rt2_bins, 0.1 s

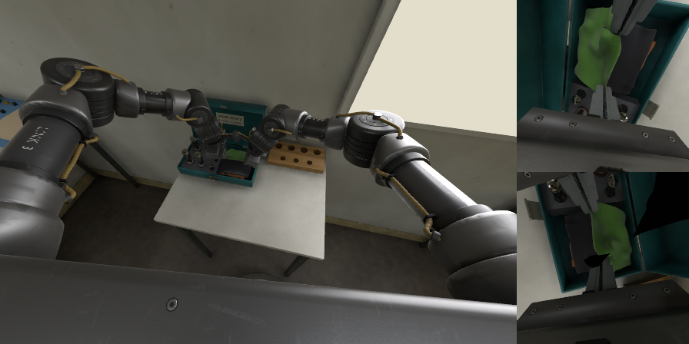R 607 93 83, 29 33 -90, 96 -13 26, 2. L 620 194 83, 26 -7 -96, -96 12 -27, 3. Base. Head 5 55. Camera 122 6 691, 57 5 -82, 9 -100 0

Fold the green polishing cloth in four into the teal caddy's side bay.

0 125 128 124 128 129 128 255 125 129 124 128 130 128 255 128 128 128 128 128
